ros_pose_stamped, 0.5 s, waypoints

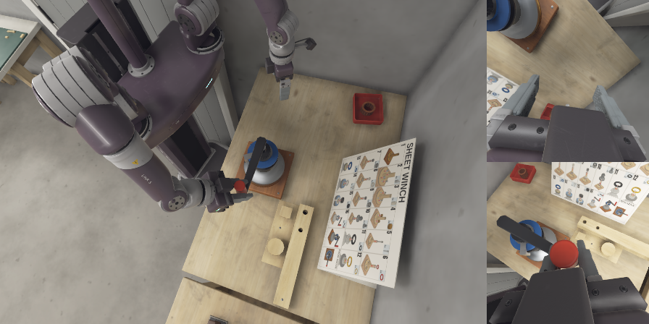R 440 -168 297, 44 55 -71, 79 -62 1, 31. L 343 197 281, -1 0 -100, -68 74 1, 92. Base. Camera 619 -305 1033, -28 26 -92, 84 54 -11
right_pose: {position: {x: 0.4398, y: -0.1681, z: 0.2970}, orientation: {x: -0.831, y: -0.407, z: -0.343, w: 0.161}}
right_gripper: {position: 0.0312}
left_pose: {position: {x: 0.3429, y: 0.1971, z: 0.2811}, orientation: {x: 0.363, y: -0.932, z: -0.002, w: 0.005}}
left_gripper: {position: 0.0925}
base: {forward: 0.0000, left: 0.0000, turn_left: 0.000}

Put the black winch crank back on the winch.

right_pose: {position: {x: 0.4397, y: -0.1682, z: 0.2831}, orientation: {x: -0.831, y: -0.407, z: -0.343, w: 0.161}}
right_gripper: {position: 0.0214}
left_pose: {position: {x: 0.3425, y: 0.1971, z: 0.2812}, orientation: {x: 0.363, y: -0.932, z: -0.002, w: 0.005}}
base: {forward: 0.0001, left: 0.0000, turn_left: 0.000}
